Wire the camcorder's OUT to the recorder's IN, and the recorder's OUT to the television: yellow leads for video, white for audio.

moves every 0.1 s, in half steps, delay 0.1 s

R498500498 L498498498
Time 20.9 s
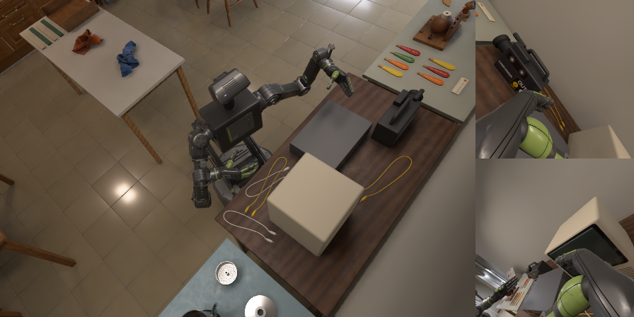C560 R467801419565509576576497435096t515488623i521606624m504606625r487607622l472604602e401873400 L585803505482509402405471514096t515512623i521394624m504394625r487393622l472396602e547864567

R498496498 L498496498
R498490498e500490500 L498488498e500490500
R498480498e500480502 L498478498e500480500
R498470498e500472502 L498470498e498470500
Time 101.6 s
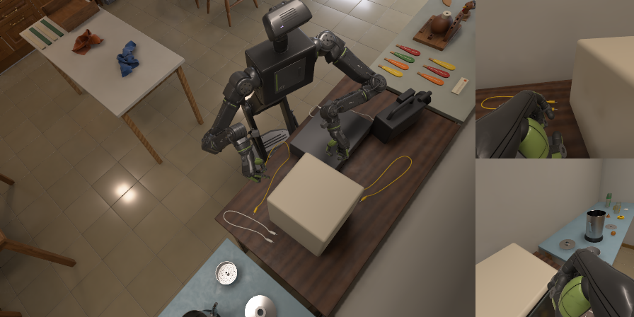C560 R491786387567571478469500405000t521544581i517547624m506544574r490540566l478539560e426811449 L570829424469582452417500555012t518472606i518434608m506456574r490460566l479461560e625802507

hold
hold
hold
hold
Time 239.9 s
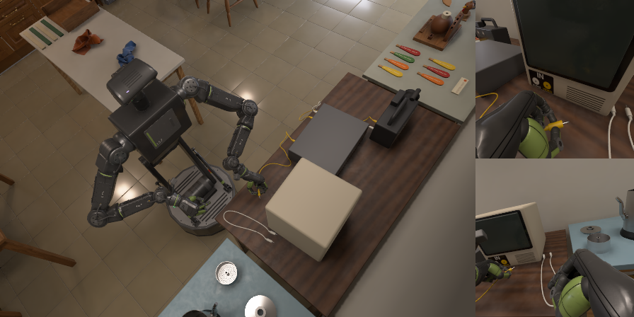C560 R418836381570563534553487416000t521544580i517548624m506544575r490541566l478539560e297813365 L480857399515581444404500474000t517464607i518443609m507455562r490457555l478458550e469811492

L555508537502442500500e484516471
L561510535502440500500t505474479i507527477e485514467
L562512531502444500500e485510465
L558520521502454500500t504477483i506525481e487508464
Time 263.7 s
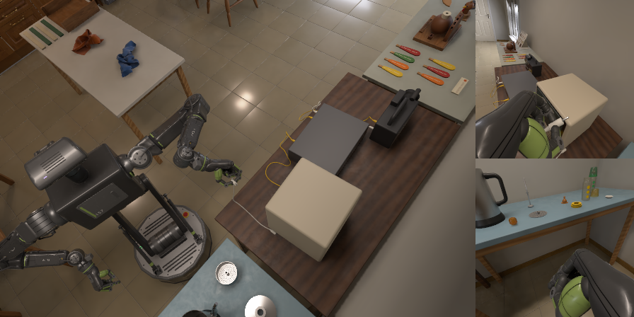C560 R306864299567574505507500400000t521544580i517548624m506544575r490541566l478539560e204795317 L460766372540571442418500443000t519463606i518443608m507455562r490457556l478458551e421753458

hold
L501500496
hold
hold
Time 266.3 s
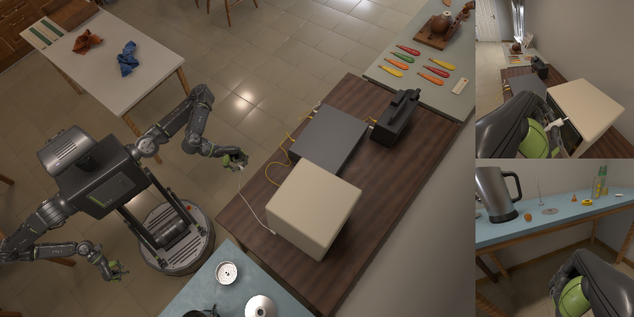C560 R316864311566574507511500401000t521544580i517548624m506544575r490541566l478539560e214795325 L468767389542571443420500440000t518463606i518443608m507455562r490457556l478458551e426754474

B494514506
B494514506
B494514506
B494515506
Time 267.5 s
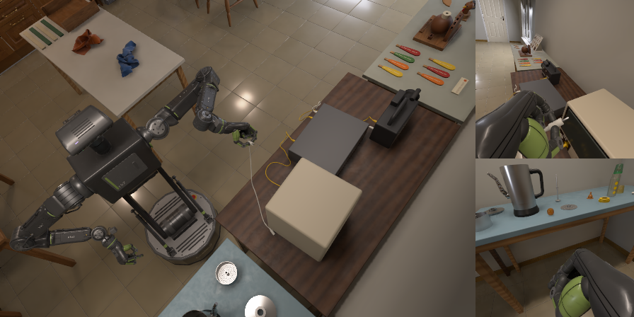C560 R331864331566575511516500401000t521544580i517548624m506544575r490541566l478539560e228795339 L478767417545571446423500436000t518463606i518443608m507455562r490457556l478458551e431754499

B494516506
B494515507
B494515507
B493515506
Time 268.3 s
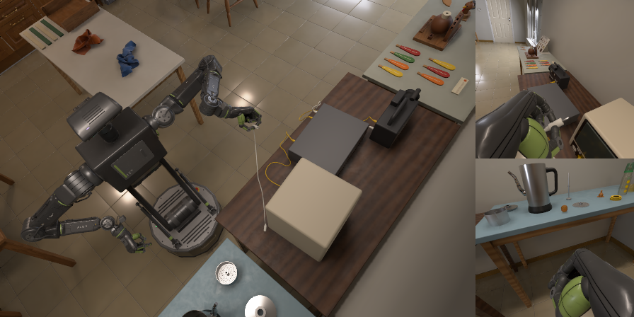C560 R340864344565574514520500402000t521544580i517548624m506544575r490541566l478539560e237795348 L484766436547571447426500433000t518463606i519443608m507455562r490457556l478458551e434754516

Lt502480488i506524479 B494513505
Lt501484492i505521483m500499498r500499498l500499499 B494512505
Lt500488494i504518486 B495512505
Lt500491496i503515489m500500499 B496511505
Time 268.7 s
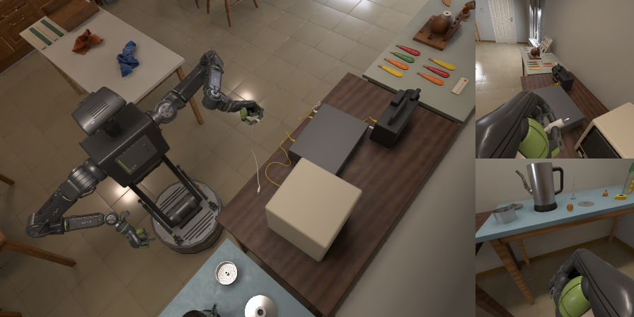C560 R344864350565574515522500402000t521544580i517548624m506544575r490541566l478539560e241795352 L486767444548571448427500432000t517464606i519444608m507454561r490456554l478458550e435754524

Lt500490496m500500501r499500500 B496510504
B496510504
B496509504
Lt502488494m500501501r500500501l500501501 B496508503
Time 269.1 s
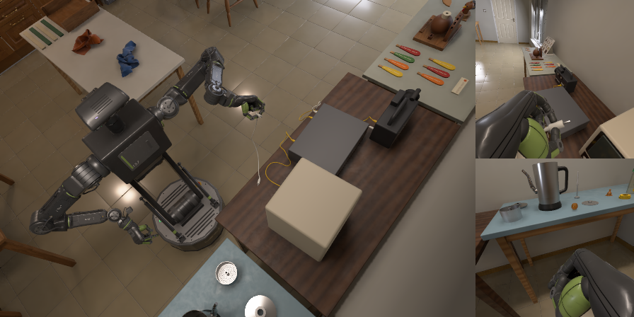C560 R347864354565575516523500403000t521544580i517548624m506544575r490541566l478539560e244795355 L488767450549571449428500431001t517465607i520444608m507454562r489456555l478457550e436753529

B497507503
B497507503
B497506503
B498505502
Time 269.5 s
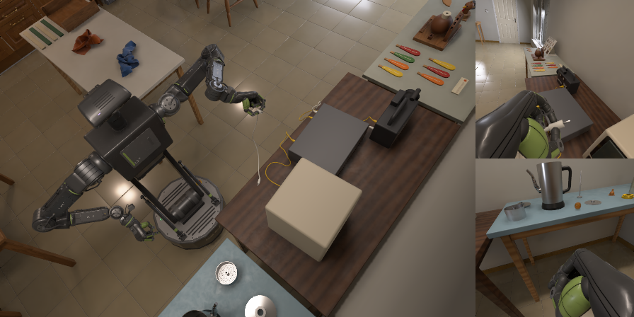C560 R349864357565575516524500403000t521544580i517548624m506544575r490541566l478539560e245795357 L489767455549571449428500430001t517465607i520444608m507455562r490457556l477458551e436754533

B499504502
B499504501
hold
B499501501
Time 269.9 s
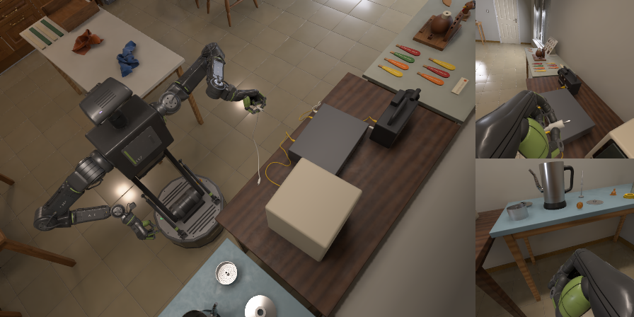C560 R350864359565575516524500403000t521544580i517548624m506544575r490541566l478539560e247795358 L490767457549571449429500430001t517465607i520444608m507455562r490457556l478458551e437754535

hold
hold
hold
hold
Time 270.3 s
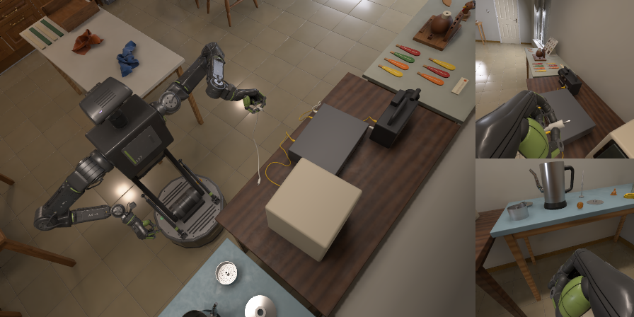C560 R350864359565574517524500403000t521544580i517548624m506544575r490541566l478539560e247795358 L489767457549571450429500430001t517465607i520444608m507455562r490457556l478458551e436754535

hold
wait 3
L499498496
L497492479500504500500
L496486459500510500500
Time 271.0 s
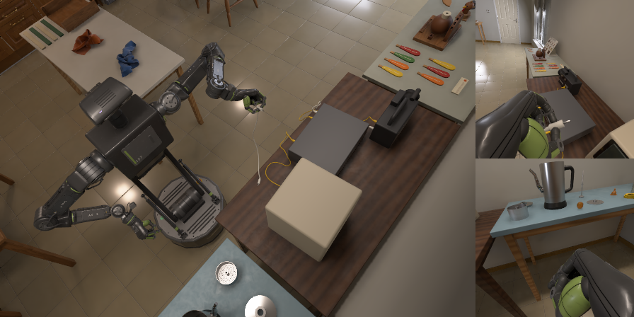C560 R350864359565574517524500403000t521544580i517548624m506544575r490541566l478539560e247795358 L489766456549571450429500430001t517465607i520444608m507455562r490457556l477458551e439756533

L498482435498516498500e572580426
L496476417498520498500e576574400
L493470400498522498500t503485492i503516488e569540393
L488468389498526498500e553500403
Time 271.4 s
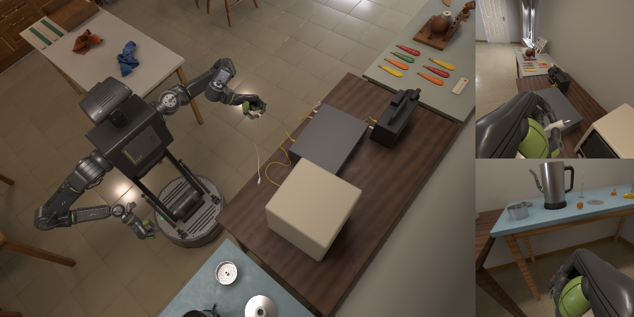C560 R350864359565575517524500403000t521544580i517548624m506544575r490541566l478539560e247795359 L488762441543570443420499440001t517465607i520444608m507455562r490457556l478458551e454770514

L485464386498528498500t504482490i504518485e541480415
L482460390496526497500t503479488i505520483e532472418
L477456394496526497500t503477486i506522481e527478411
Re500500500 L473454395494526497500t503475483i506524478e520470418
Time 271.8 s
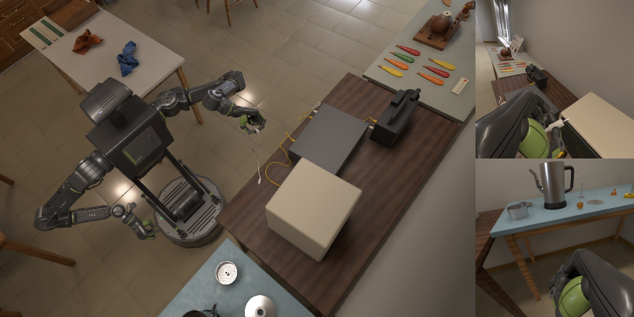C560 R350864359565575517524500403000t521544580i517548624m506544575r490541566l478539560e247795359 L484754416531569435410500457000t519465606i519444607m507455562r490457556l478458551e462765494

Re500500498 L471452399494524499500t504474482i507525477e513466423
L466448404496524499500e508468418
L465450410496524499500t503474483
L466452416494520499500
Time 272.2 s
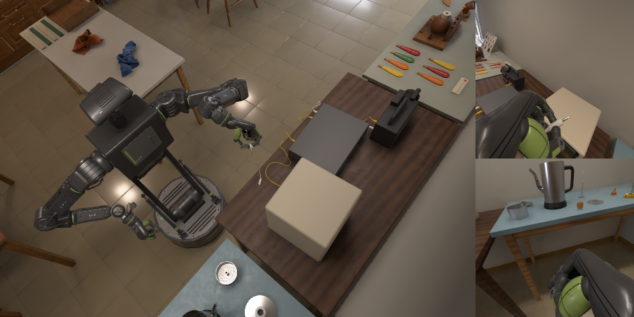C560 R350864359565575517524501403000t521544580i517548624m506544575r490541566l478539560e247795359 L477743393518567428403500475000t519464606i519444607m507455562r490457556l478458551e464758475

L472460431496516499500
L477468448496514497500
L485478465496510497500
L491486480498506500500
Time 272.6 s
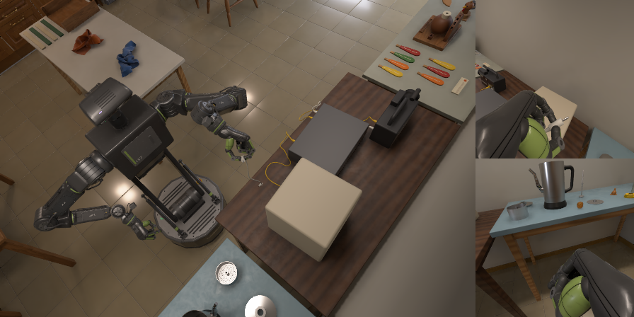C560 R350864358565574517524501403000t521544580i517548624m506544575r490541566l478539560e247795359 L471736378510565425401500487000t519464606i519444608m507455562r490457556l478458551e463754464

L494488489
L495490491498502500500
L497494495498502500500
hold
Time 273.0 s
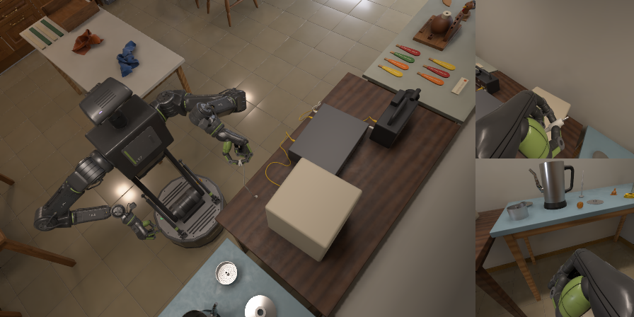C560 R350864359565574517524501403000t521544580i517548624m506544575r490541566l478539560e247795359 L470734374508564424401500489000t519464606i519444608m507455562r490457556l478458551e462753462

hold
hold
hold
L499498504
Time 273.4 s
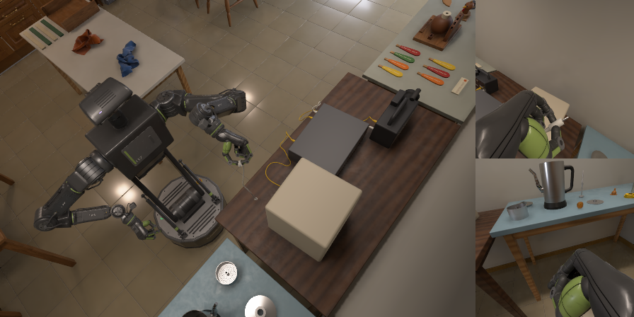C560 R350864359565574517524501403000t521544580i517548624m506544575r490541566l478539560e247795359 L470734374508564424401500490000t519464606i519444608m507455562r490457556l478458551e462754462

L499498506
L499498508
hold
hold
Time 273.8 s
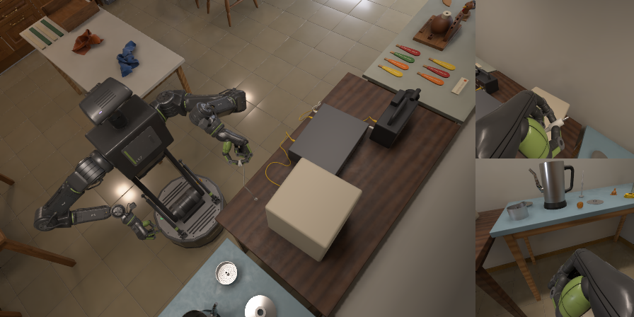C560 R350864359565574517524501403000t521544580i517548624m506544575r490541566l478539560e247795359 L470734375508564424401500489000t519464606i519444608m507455562r490457556l478458551e462754462

hold
hold
hold
hold
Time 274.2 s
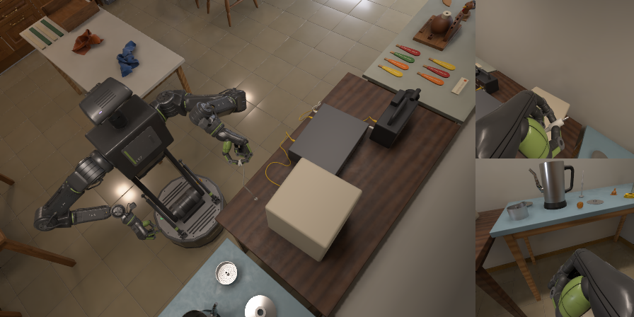C560 R350864359565574517524501403000t521544580i517548624m506544575r490541566l478539560e247795359 L470734375508564424401500490000t519464606i519444608m507455562r490457556l478458551e462754462

hold
hold
L506500517500498500500
L512502530t502475484i507526476
L515502537500496500500e503500531
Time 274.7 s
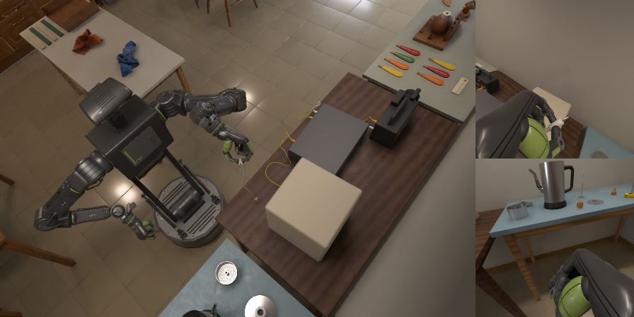C560 R350864358565574517524501403000t521544580i517548624m506544575r490541566l478539560e247795359 L471734378509564424401500488000t519464606i519444608m507455562r490457556l478458551e463755465

L515504537502496500500
L515504535502496500500
L515504535500496500500
L516508539500494500500
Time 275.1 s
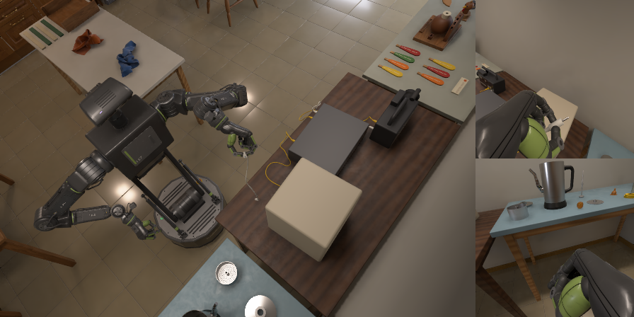C560 R350864359565574517524501403000t521544580i517548624m506544575r490541566l478539560e247795358 L475736385511565425401500485000t518464606i519444608m507455562r490457556l478458551e464755472

L524514544502494500500
L534528554504492501500
L545542563506488501500
L555560565508486501500e495530574
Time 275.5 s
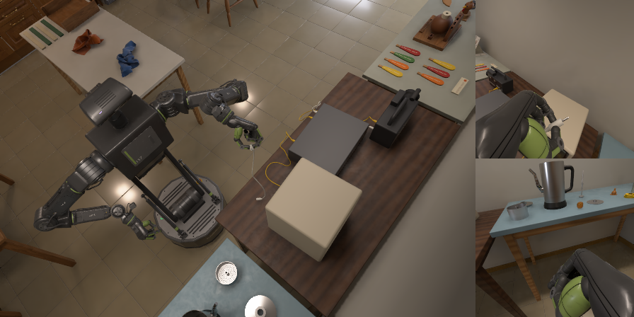C560 R350864359565574517524501403000t521544580i517548624m506544575r490541566l478539560e247795358 L483742397516567427402500479000t518464606i519444608m507455562r490457556l478458551e464760483

L562574562508484503500e489530575
L560580559510484503500
L560582559510484503500
L559582555510482503500
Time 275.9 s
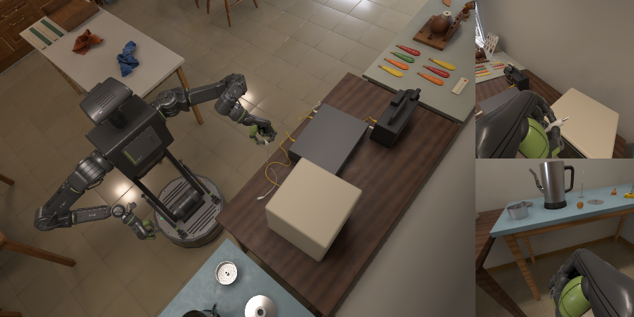C560 R350864359565574517524501403000t521544580i517548624m506544575r490541566l478539560e247795358 L497760410523572434406500467000t518464606i519444608m507455562r490457556l478458551e461767498

L559584553512482504500
L559584553512482504500
L557584555510482503500
L554586557510482503500
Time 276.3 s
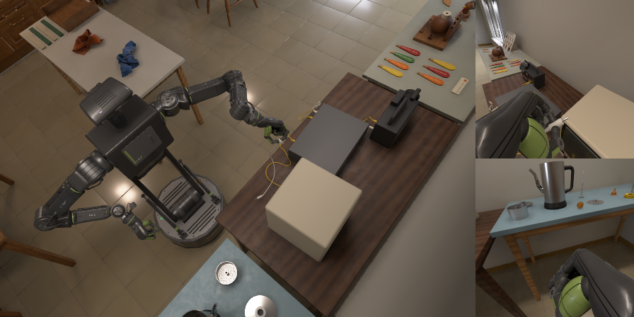C560 R350864359565575517524501403000t521544580i517548624m506544575r490541566l478539560e247795358 L510780422529578444411500454000t518464606i519444608m507455562r490457556l478458551e457771507

L548586558512482504500
L531588563514480502500
L514590569516480498500e483498534
L502590571517480496500
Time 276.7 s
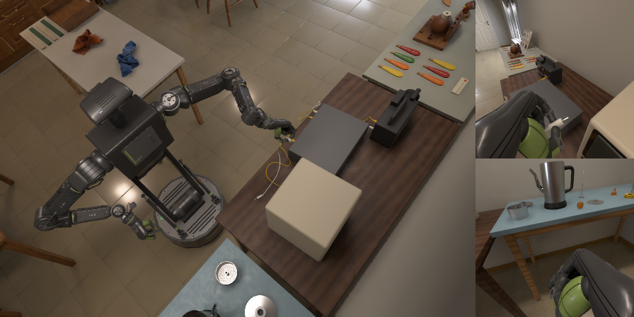C560 R350864359565575517524501403000t521544580i517548624m506544575r490541566l478539560e247795358 L518800437535583457418504442000t518464606i519444608m507455562r490457556l478458551e454772514

L495590572517480496500
L491592573519480497500
L491590573519480497500
L485590571518482499500
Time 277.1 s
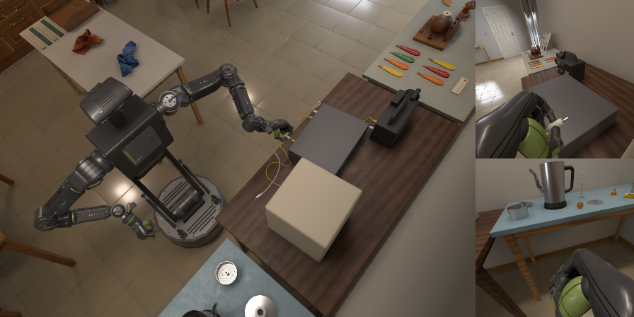C560 R350864359565575517524500403000t521544580i517548624m506544575r490541566l478539560e247795358 L517821454542587474428515432000t518464606i519444608m507455562r490457556l478458551e450774519

L477590571518484499500
L469588570519486497500i507526475
L466588566519488497500
L471594556519490497500
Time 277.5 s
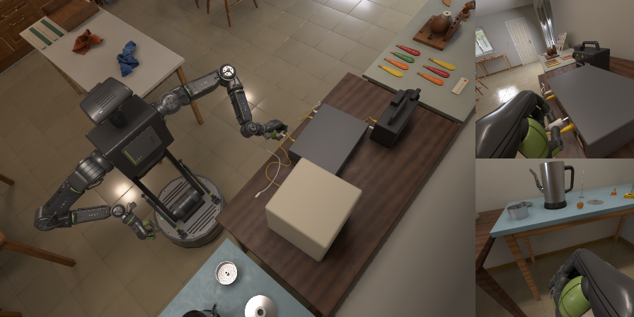C560 R350864359565575517524500403000t521544580i517548624m506544575r490541566l478539560e247795358 L512841470546588491436526427000t518464606i519444608m507455562r490457556l478458551e448776521

L484598540516492498500
L504592513512494500500
L522578489508496499500e513552451
L525554480
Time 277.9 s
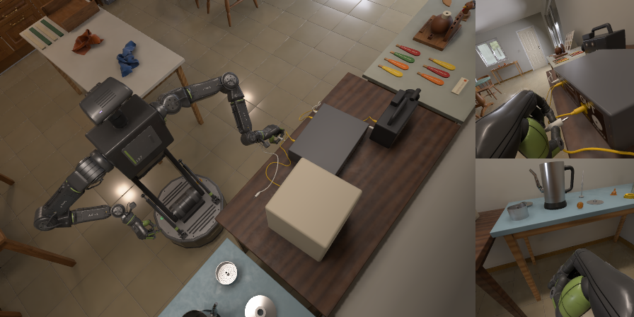C560 R350864359565575517524500403000t521544580i517548624m506544575r490541566l478539560e247795358 L512862475547588502440534427000t518464606i519444608m507455562r490457556l478458551e450787514

L523532481
L512516490
hold
L498496500
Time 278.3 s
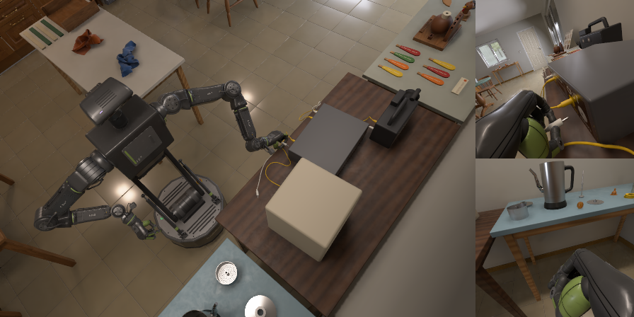C560 R350864359565575517524500403000t521544580i517548624m506544575r490541566l478539560e247795358 L516867472547588502440534427000t518464606i519444608m507455562r490457556l478458551e451791510

hold
hold
hold
L500498498
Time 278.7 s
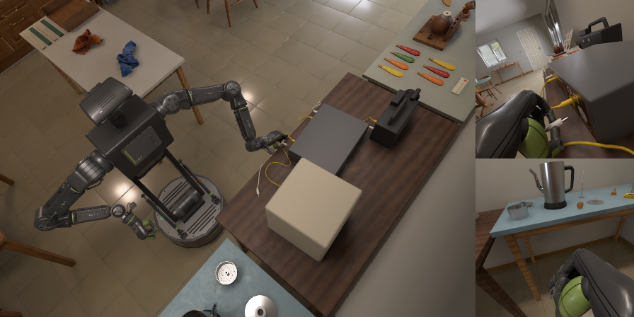C560 R350864359565575517524500403000t521544580i517548624m506544575r490541566l478539560e247795358 L515866472547588502440534427000t518464606i519444608m507455562r490457556l478458551e451791510

L501496496
hold
hold
hold
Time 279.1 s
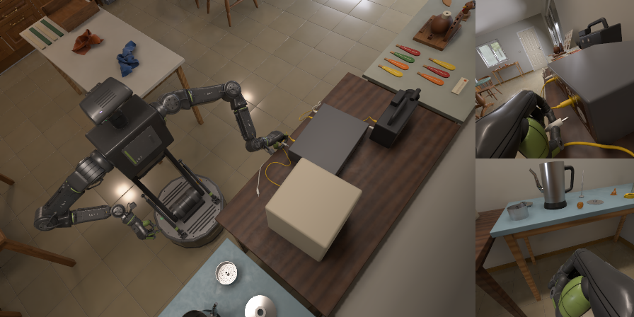C560 R350864359565575517524500403000t521544580i517548624m506544575r490541566l478539560e247795358 L516866471547588502440534427000t518464606i519444608m507455562r490457556l478458551e451791509

hold
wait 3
Lt502476485i507526474
hold
hold
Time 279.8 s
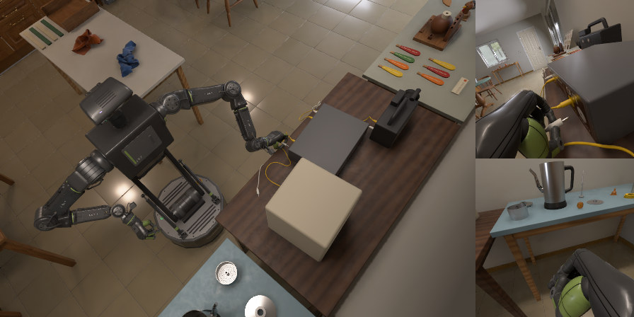C560 R350864359565575517524500403000t521544580i517548624m506544575r490541566l478539560e247795358 L516866471547588502440534427000t518464606i519444608m507455562r490457556l478458551e451791509

hold
hold
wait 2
L500500498502500502500
L503500494505500505500
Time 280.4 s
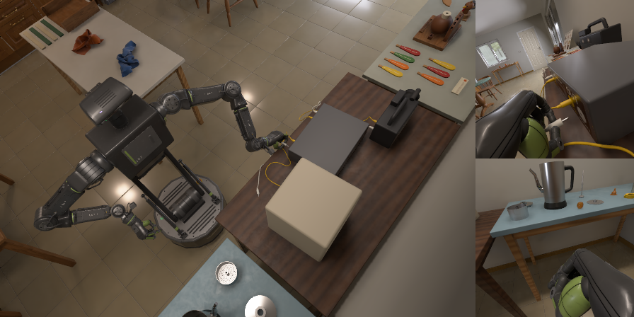C560 R350864359565575517524500403000t521544580i517548624m506544575r490541566l478539560e247795358 L516866471547588503440534428000t518464606i519444608m507455562r490457556l478458551e451791509

L505498493505500505500
L505498491505500507500
L507500493505500507500
L507498491505500505500
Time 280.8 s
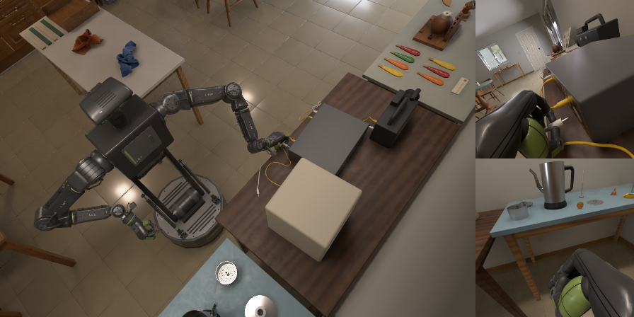C560 R350864359565575517524500403000t521544580i517548624m506544575r490541566l478539560e247795358 L517867470542590506438534429000t518464606i519444608m507455562r490457556l478458551e452792507

L507498491503500505500
L507498493503502505500
L507498493
L507498495
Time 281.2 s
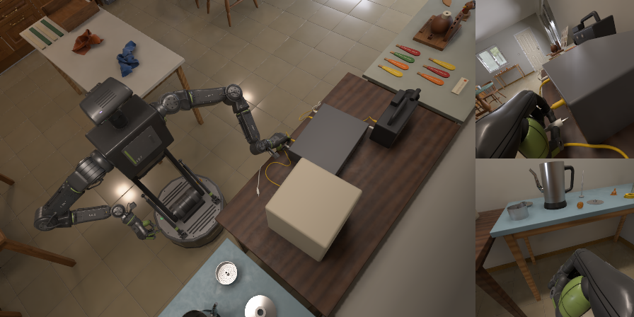C560 R350864359565575517524500403000t521544580i517548624m506544575r490541566l478539560e247795358 L519867468540591508437534430000t518464606i519444608m507455562r490457556l478458551e452793504

L505498495
L505498495
L505498495
L505498495
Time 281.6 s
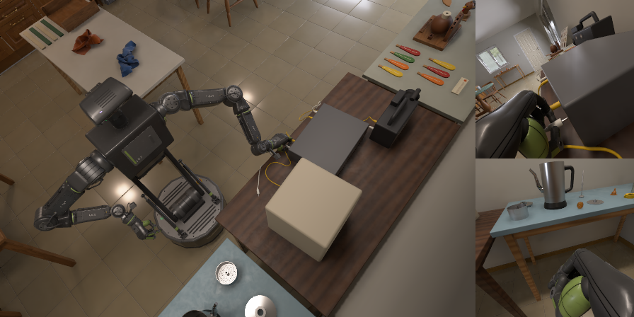C560 R350864359565574517524500403000t521544580i517548624m506544575r490541566l478539560e247795358 L520867467540591508437534430000t518464606i519444608m507455562r490457556l478458551e453794503

hold
hold
L505498493500498500500
L508498489500494500500
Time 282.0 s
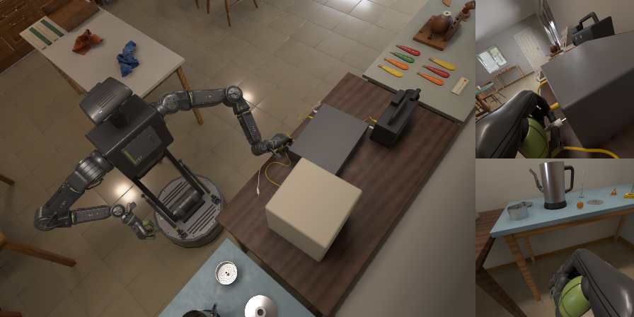C560 R350864359565574517524500403000t521544580i517548624m506544575r490541566l478539560e247795358 L521867467540591509437534430000t517464606i519444608m507455562r490457556l478458551e453794502

L510498485500494500500
L513498482500496500500
L513498482500496500500
L515496480498496500500
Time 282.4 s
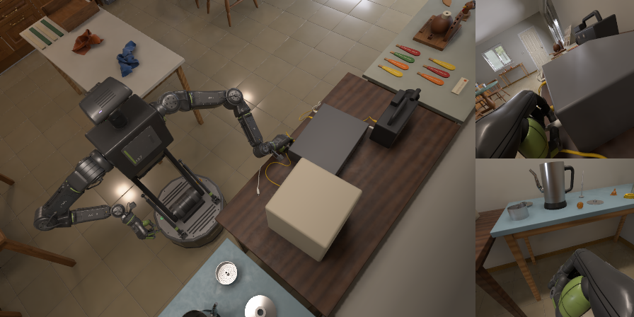C560 R349864359565574517524500403000t521544580i517548624m506544575r490541566l478539560e247795358 L522866466539591511441534427000t515463605i519443608m507455562r490457556l478458551e453796499

Lt506477487
Lt507475481i506526479
hold
hold
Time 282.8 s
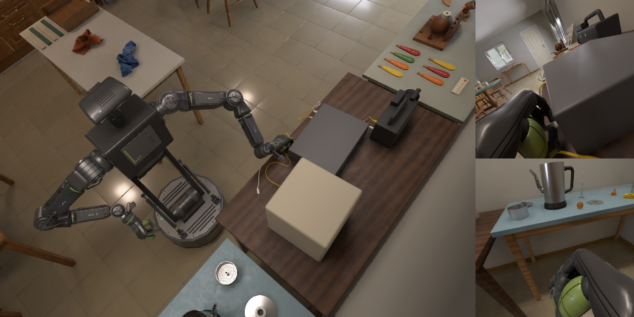C560 R349864359565574517524500403000t521544580i517548624m506544575r490541566l478539560e247795358 L522866465539591511442534426000t513463605i519443608m507455562r490457556l478458551e453796498

L511498483
L513498482
L515496480
L515496480
hold
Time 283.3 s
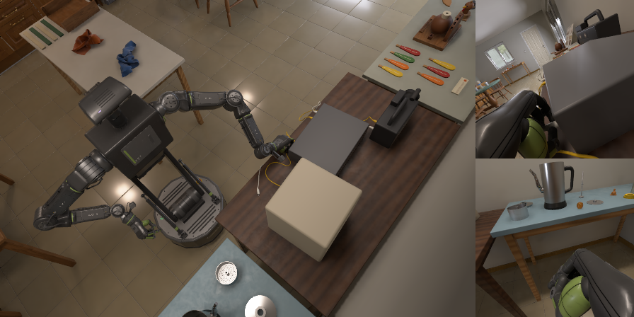C560 R349864359565574516524500403000t521544580i517548624m506544575r490541566l478539560e247795358 L522866465539591511442534426000t513462605i519443608m507455562r490457556l478458551e454796497

hold
hold
hold
hold
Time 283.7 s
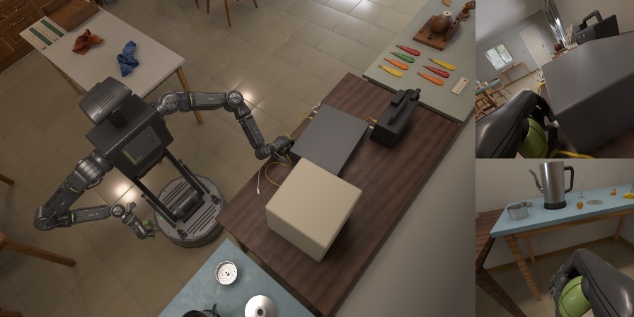C560 R349864359565574516524500403000t521544580i517548624m506544575r490541566l478539560e247795358 L523866463539591511442534426000t514463605i519443608m507455562r490457556l478458551e454796497

hold
L507498493
hold
hold
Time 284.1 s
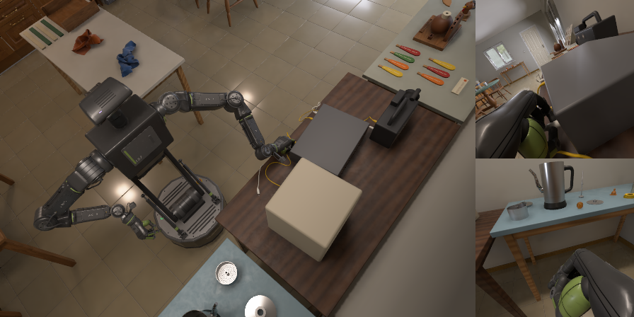C560 R349864359565574517524500403000t521544580i517548624m506544575r490541566l478539560e247795358 L523866463539591511442534426000t514463605i519443608m507455562r490457556l478458551e454796496

hold
hold
hold
L500498502
L497498504
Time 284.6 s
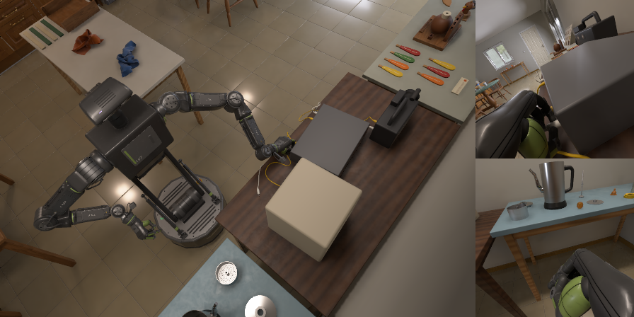C560 R350864359565574517524500403000t521544580i517548624m506544575r490541566l478539560e247795358 L524866463539591510441534426000t515463605i519443608m507455562r490457556l478458551e454796497

L495498503
hold
L497498504
hold
hold
